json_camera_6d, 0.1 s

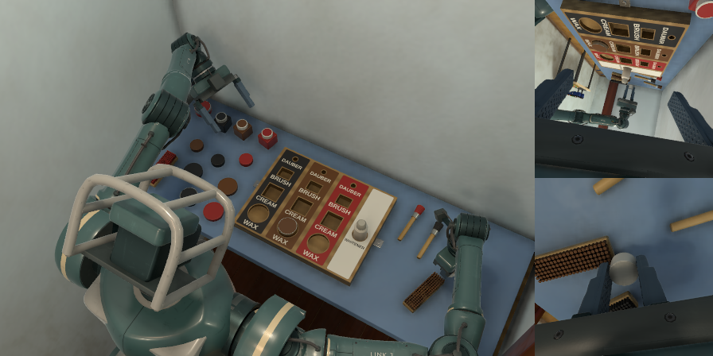R 440 218 1375, 7 53 84, 79 -55 28, 29. L -90 -164 1496, 56 80 19, 72 -59 37, 110. Base. Camera 1369, -7 -53 -84
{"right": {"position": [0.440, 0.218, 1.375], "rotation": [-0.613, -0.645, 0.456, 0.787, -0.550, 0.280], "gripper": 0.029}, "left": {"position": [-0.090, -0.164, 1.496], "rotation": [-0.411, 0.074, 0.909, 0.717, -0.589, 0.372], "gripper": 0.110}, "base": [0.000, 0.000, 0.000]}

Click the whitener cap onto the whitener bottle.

{"right": {"position": [0.399, 0.189, 1.373], "rotation": [-0.498, -0.715, 0.491, 0.864, -0.455, 0.214], "gripper": 0.018}, "left": {"position": [-0.090, -0.164, 1.496], "rotation": [-0.411, 0.074, 0.909, 0.717, -0.590, 0.372], "gripper": 0.110}, "base": [0.000, 0.000, 0.000]}
